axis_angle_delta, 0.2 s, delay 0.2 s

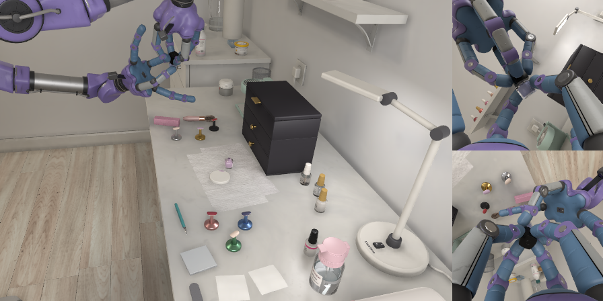R 795 -16 282, 4 41 -91, 0 91 41, 19, tips 0 -20 177, 20 0 178, 0 19 178, -19 0 178. L 796 -2 247, 61 -67 42, -58 -74 -34, 18, tips 0 18 177, 140 0 161, 1 -20 178, -139 0 161. Camera 387 -989 608, 45 72 -53, 86 -50 6

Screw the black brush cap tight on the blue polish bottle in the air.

right position: 1.0 -0.1 -0.7; rotation: 0.10 0.38 -0.92 37.1; gripper: 0.5; thumb: 0.0 2.9 -2.0; index: -4.3 0.0 -3.3; middle: 0.2 -4.3 -3.3; ring: 4.2 0.0 -3.3
left position: 0.8 0.2 -0.8; rotation: 0.15 -0.55 0.83 7.9; gripper: 0.3; thumb: 0.0 -2.6 -1.8; index: 0.0 0.0 0.0; middle: -0.1 4.1 -3.3; ring: -0.1 0.0 -0.1
